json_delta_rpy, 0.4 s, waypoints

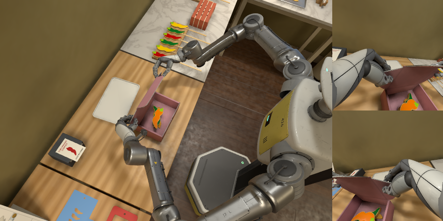R 681 -150 180, 5 82 -57, 100 -6 1, 6, tips 17 39 135, 25 61 136, 7 62 135, -11 63 131. L 695 136 181, -4 -82 -58, -100 5 0, 5, tips 17 -39 134, 25 -59 136, 6 -62 136, -11 -63 131. Base. Camera 469 557 1145, 9 -48 -87, -92 -37 11

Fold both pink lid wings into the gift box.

{"right": {"position": {"x": -0.5, "y": 1.4, "z": 0.2}, "rotation": {"roll": 0.0, "pitch": 0.0, "yaw": -3.0}, "grip": 0.00, "thumb": {"thumb_x": 0.3, "thumb_y": 4.8, "thumb_z": -0.8}, "index": {"index_x": 0.0, "index_y": -6.0, "index_z": 0.0}, "middle": {"middle_x": 0.0, "middle_y": -3.1, "middle_z": -0.9}, "ring": {"ring_x": 0.0, "ring_y": -9.1, "ring_z": 0.0}}, "left": {"position": {"x": -0.7, "y": -2.0, "z": -0.7}, "rotation": {"roll": 0.0, "pitch": 0.0, "yaw": 2.5}, "grip": 0.00, "thumb": {"thumb_x": 0.2, "thumb_y": -5.4, "thumb_z": -1.7}, "index": {"index_x": -0.7, "index_y": 5.8, "index_z": -1.3}, "middle": {"middle_x": 0.0, "middle_y": 3.1, "middle_z": -0.9}, "ring": {"ring_x": 0.0, "ring_y": 10.1, "ring_z": 0.0}}, "base": {"forward": 0.1, "left": 0.0, "turn_left": 0.0}}
